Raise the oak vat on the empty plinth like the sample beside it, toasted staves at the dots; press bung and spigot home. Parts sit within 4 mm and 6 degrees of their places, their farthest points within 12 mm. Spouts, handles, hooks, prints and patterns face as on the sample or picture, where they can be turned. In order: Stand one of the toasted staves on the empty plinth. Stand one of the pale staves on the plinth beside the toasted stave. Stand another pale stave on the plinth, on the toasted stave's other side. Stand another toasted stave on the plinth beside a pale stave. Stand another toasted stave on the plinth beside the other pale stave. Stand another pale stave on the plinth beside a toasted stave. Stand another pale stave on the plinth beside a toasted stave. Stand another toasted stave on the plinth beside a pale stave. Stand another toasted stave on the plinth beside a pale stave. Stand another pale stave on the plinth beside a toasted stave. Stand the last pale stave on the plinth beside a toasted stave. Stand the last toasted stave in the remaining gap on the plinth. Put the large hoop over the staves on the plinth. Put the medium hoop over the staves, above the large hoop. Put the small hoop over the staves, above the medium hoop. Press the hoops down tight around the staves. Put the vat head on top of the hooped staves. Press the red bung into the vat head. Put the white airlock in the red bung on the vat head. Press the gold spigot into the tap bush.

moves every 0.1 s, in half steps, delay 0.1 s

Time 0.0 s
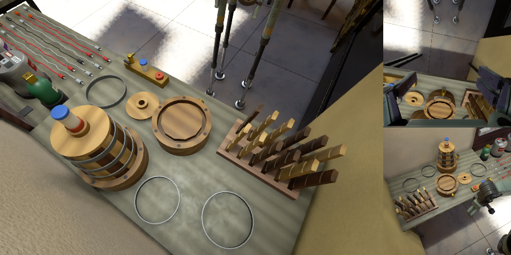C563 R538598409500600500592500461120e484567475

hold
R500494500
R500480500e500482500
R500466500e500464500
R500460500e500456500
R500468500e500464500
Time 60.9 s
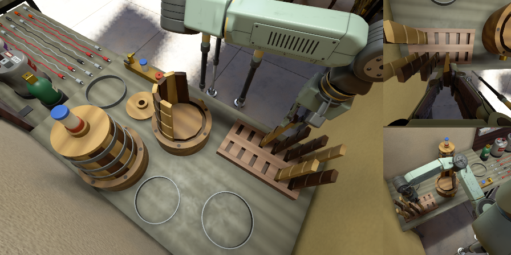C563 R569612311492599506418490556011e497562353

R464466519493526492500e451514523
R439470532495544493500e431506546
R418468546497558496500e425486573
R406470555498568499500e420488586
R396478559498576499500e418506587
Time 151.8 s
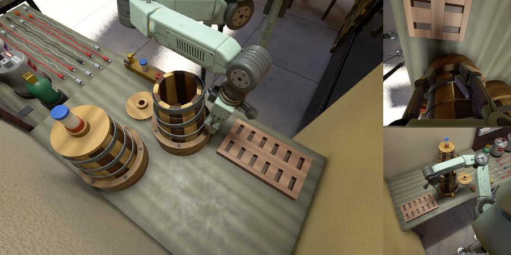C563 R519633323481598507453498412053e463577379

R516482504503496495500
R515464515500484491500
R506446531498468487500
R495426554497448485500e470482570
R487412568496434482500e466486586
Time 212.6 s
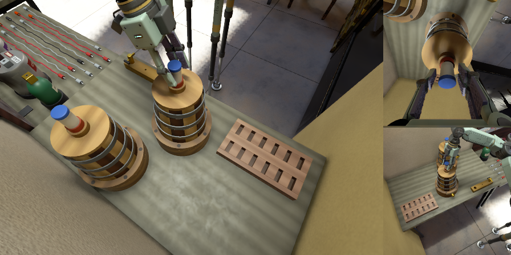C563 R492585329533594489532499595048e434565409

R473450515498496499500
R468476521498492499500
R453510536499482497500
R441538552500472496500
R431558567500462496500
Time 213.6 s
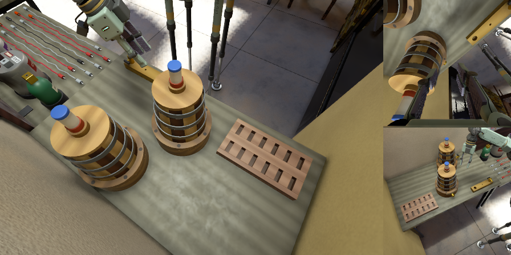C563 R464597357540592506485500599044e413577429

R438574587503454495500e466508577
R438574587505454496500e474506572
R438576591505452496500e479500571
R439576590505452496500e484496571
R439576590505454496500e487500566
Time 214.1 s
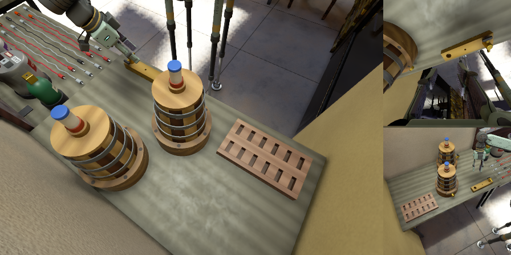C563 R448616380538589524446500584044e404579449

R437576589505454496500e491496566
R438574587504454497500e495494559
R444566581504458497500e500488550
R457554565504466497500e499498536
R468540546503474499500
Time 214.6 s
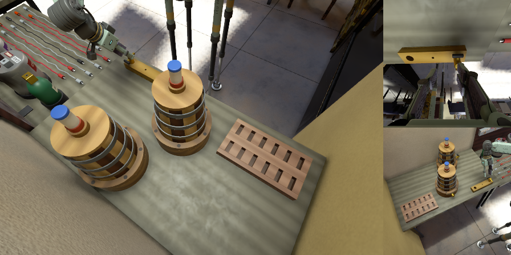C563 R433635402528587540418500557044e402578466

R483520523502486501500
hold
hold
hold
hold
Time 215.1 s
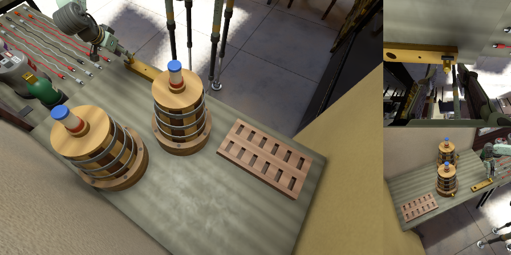C563 R430639407525587544413500550044e402579469

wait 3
R506518510500506500500
R512538520500512500500
R514548524
R512540520498504499500
R509524512
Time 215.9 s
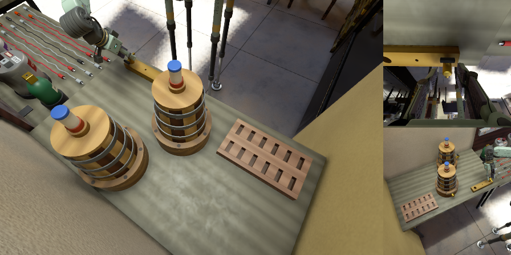C563 R431644409527587542416500554044e401582473

hold
R500500500
R498500499500500500460
R500500500500500500460
R500500500500500500460
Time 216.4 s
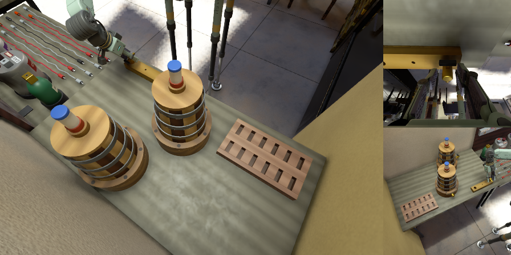C563 R433648411528587541416500555043e401583474

R500500500500500500460
hold
hold
hold
hold
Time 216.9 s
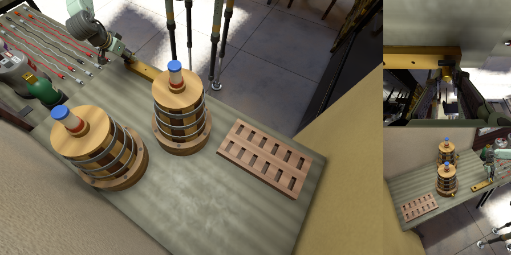C563 R433648411528587542416500555021e401583474

hold
hold
hold
hold
R500480500
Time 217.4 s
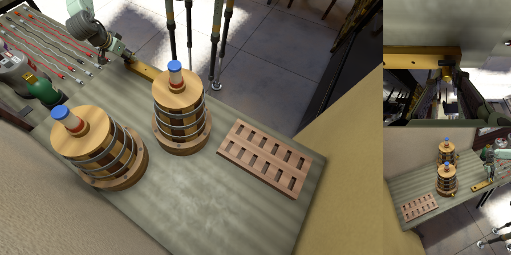C563 R433648411528587542416500555020e401583474

R503460499
R516460493496500503500
R535472483494500503500
R561476468489500508500
R587478454482500513500
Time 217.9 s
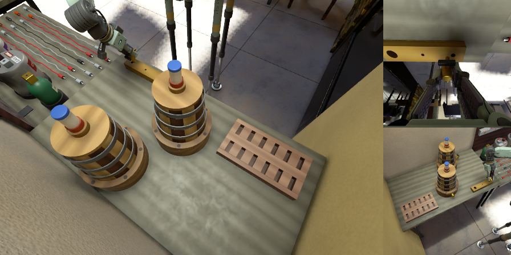C563 R438641409526589539416500555020e402579474

R607482447474500518500
R612490443470500518500e509488439
R615498440466500520500e508500424
R613506441462500523500e511508410
R612514443459500525500e523498396
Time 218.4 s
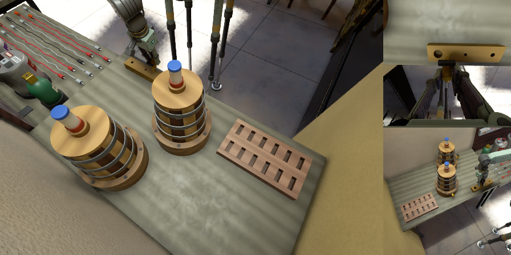C563 R463638396511598518416499554020e404574459

R617520441453500527500e536502376
R612528443451500530500e554510356
R611532445446500532500e581516337
R600532455446500532500e606508341
R592532462448500533500
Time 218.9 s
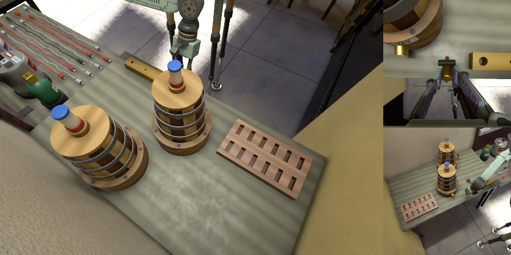C563 R491644381484596478416498555020e416575424

R585532467448500533500e667458371
R577528467445500534500
R572526469445500534500
R558522473454500529500
R546518480464498524500
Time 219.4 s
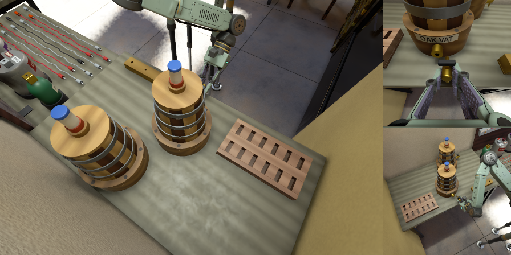C563 R514653372457564436417499555020e460570391

R527510488476498514500
hold
hold
hold
R495500493500502500500
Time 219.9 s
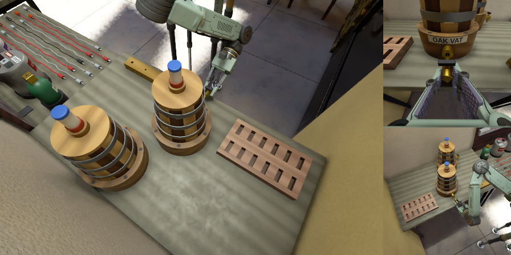C563 R519655369453550428416500555020e477575385

R489502483
R485502478500502500500
R484500480
R485498478
R484500475
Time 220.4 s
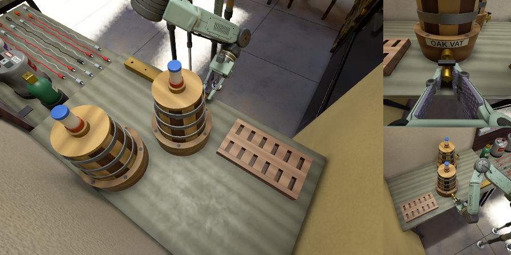C563 R516655365452550428417500556020e474574386

R484500475
R485498478
R484498475
hold
R486500476
hold
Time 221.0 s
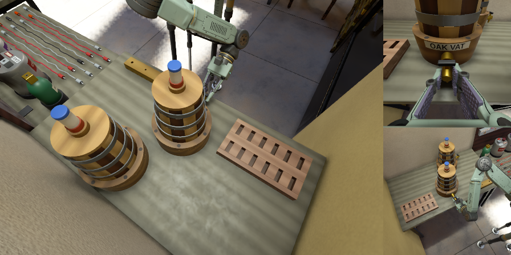C563 R515655363452551429417500555020e471573387

R487500479
R494500490496500498500
R502498501496500495500
R503498504
hold
hold
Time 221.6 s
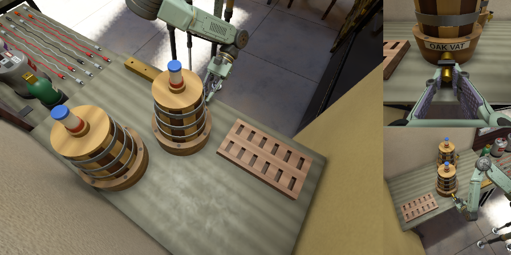C563 R515655363453551428417501555020e471573386

R501500503499500497521
hold
hold
hold
R500500500
hold
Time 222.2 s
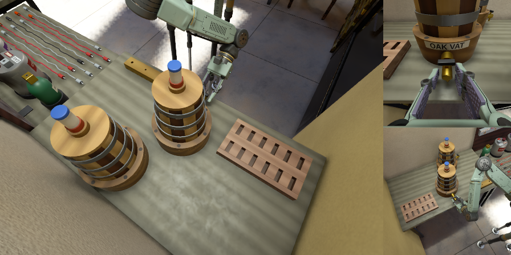C563 R515655363454551428417502555040e471573387

hold
hold
R513484521
R527466542e530486500
R534446551
R530436544
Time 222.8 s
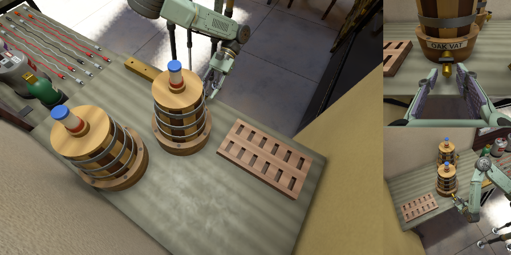C563 R518651368454552428417503555042e473572387

R524434536
R517442528
R510466515
hold
hold
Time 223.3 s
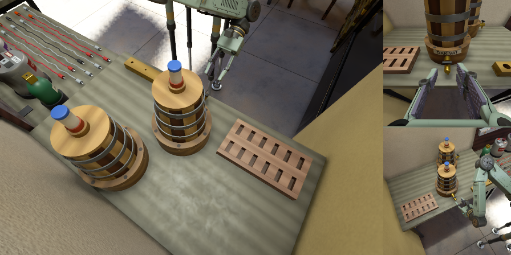C563 R523637376454552428417503555042e477565389

R498500499
hold
R500500500
hold
hold
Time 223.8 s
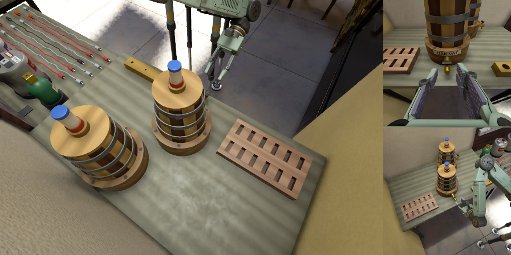C563 R523637376454551428417503555042e477565389

hold
hold
hold
hold
hold
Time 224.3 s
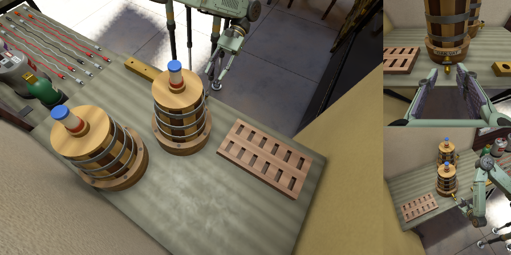C563 R523637376454551428417503555042e477565389

done
